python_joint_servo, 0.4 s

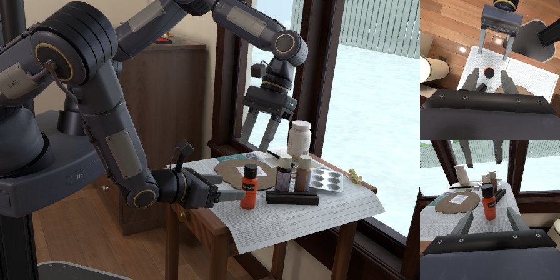R joints 12 61 8 116 127 54 -16, 513 -12 68, 62 75 -24, 77 -64 0, 75. L joints -7 53 9 63 -3 75 76, 554 40 162, -21 -36 -91, -86 50 0, 47. Torso joints 438. Camera 701 -828 484, -26 90 -34, 95 29 5
right.servo_j([0.212, 1.064, 0.135, 2.018, 2.215, 0.936, -0.276])
right.gripper.move(0.075)
left.servo_j([-0.119, 0.932, 0.156, 1.107, -0.049, 1.311, 1.322])
left.gripper.move(0.047)
torso.move(0.438)

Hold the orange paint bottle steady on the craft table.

right.servo_j([0.138, 1.147, 0.163, 1.894, 2.285, 0.887, -0.272])
right.gripper.move(0.065)
left.servo_j([-0.114, 0.958, 0.160, 1.089, -0.062, 1.325, 1.279])
